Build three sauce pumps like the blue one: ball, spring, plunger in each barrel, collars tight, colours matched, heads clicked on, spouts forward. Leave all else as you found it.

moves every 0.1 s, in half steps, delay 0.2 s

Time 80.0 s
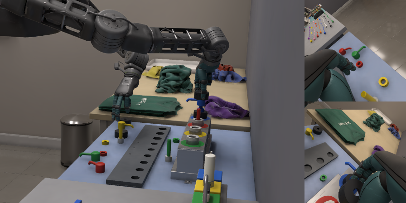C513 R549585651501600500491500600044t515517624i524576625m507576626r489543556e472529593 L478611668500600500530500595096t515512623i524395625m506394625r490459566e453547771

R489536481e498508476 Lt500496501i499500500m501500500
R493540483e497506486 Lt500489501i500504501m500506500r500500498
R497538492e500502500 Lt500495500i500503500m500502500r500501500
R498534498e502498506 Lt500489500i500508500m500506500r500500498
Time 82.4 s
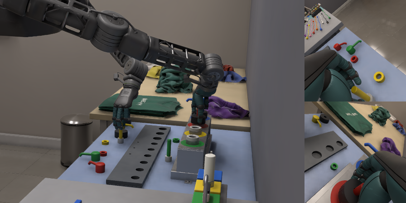C513 R547606647501600500491500600044t515517624i524576626m506576625r489543556e471530602 L478622667500600500530500595024t515473624i524435625m506433625r490460566e452551768

Lt501490498i499504499m500505499r500500497
R500502500500502500500 Lt500502501i500498501m500498501r500500501
R502502500500512500500 Lr500500502
R500502500500522500500e497522426 Lm500496501
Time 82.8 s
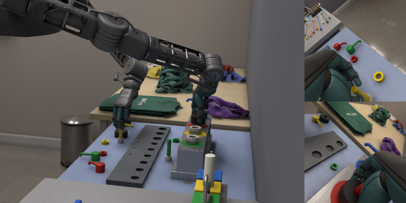C513 R547606647501600500492500600044t515517624i524576626m506576625r489543556e471530601 L478622667500600500530500595014t516466623i523437625m506437624r490460564e452551768

R500502498500532500500
R500502498500548500500
R500502498500564500500 Lt500501500
R500502500502570500500
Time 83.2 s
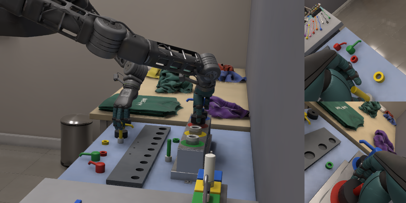C513 R547606647500600499515500599044t515517624i524576626m506576625r489543556e469534584 L478622667500600500530500595025t515473625i524433626m506433625r490460566e452551768

R500502500502568498500
R498502500502566498500e487502455
R498502502502566500500e486514473
R498502502502566500500
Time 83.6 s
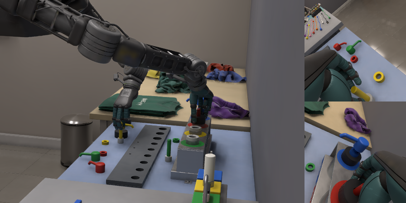C513 R547606647501600500560500580044t515517624i524576626m506576625r489543556e467535571 L478622667500600500530500595025t515473624i524433626m506433625r490460566e452551768

R498502500500566500500
R498502502500570500500t503521495m500489497
R500502502500582500500
R500502502500592500500
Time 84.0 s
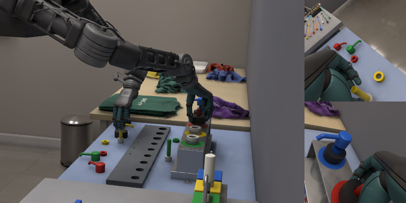C513 R547606648500600500591500542044t514518624i524576626m506577625r489543556e465538571 L478622667501600500530500595025t515473624i524433626m506433625r490460566e452551768

R500502502500596500500
R500502502500598500500e504514581
R500502502500598500500e513494593
R500502502500590500500e519472594
